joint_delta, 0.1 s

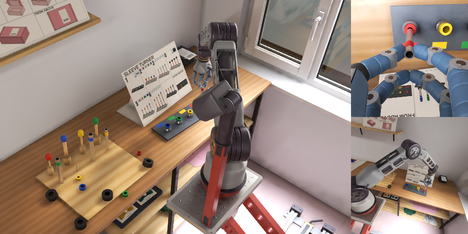R joints 46 54 76 0 50 -131, 718 -492 172, 0 0 -100, 9 100 0, 6, tips 18 -11 146, 18 11 146, -18 5 144, -18 -6 144. Torso joints 475. Base. Camera -217 962 1425, 45 -61 -65, -77 -64 6

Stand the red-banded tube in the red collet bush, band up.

R500504500500497500494t500515493i500480490m500486493r500514493 B500500500
